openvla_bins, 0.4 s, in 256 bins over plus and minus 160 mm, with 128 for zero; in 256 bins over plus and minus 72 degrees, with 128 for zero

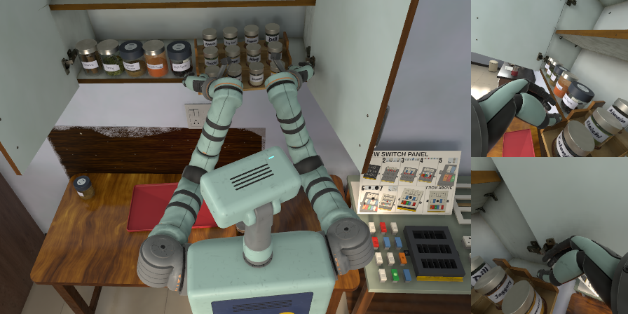R 186 -274 1226, -17 -40 90, 98 -13 12, 16, tips 14 25 104, 19 54 106, 4 54 105. L -114 -245 1213, 1 -42 91, 100 -6 -4, 17, tips 13 -25 105, 17 -54 105, 3 -54 105. Base. Camera 2267, -4 -69 -73

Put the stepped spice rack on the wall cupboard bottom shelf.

130 164 142 148 129 130 55 127 127 128 127 128 128 128 128 128 130 164 142 147 124 128 56 128 128 128 128 128 128 128 128 128 128 128 128
